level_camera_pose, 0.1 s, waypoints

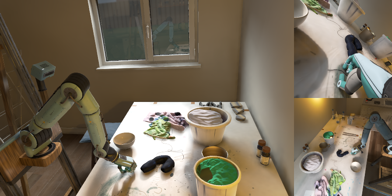R -185 872 1015, 4 100 1, 98 -4 18, 7, tips 18 31 106, 18 63 108, 6 43 74, -10 40 66, -21 39 60. Camera 868, -4 38 92, 100 9 0
R454718504504600501598496518007t500500500i500500500m500500500r500500500l500500500

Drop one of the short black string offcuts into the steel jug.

R454718504504600501598496518005t500502500i500497499m500500501l500500501
